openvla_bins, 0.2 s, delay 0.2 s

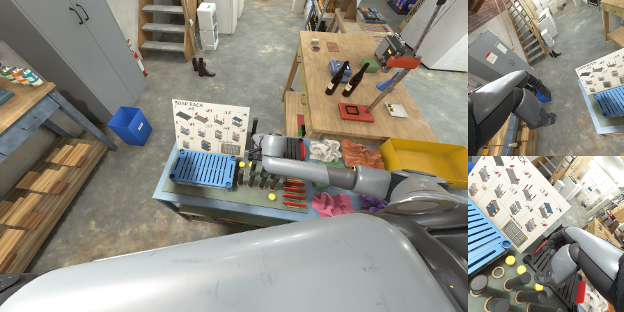R 105 -25 754, 0 51 86, -11 -85 51, 48, tips 17 14 123, 26 79 125, 6 79 125, -13 40 67. L -452 -157 276, 0 52 86, 17 84 -51, 20, tips 17 -21 123, 26 -71 125, 6 -44 75, -13 -40 67. Base. Head -10 59. Camera 855, 0 -52 -86

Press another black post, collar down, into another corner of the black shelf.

127 134 131 128 128 128 128 128 128 128 128 128 128 128 128 128 128 128 128 128 128 128 128 128 128 53 128 128 128 128 128 128 128 128 128 128 128 128 128 128 128 128 128
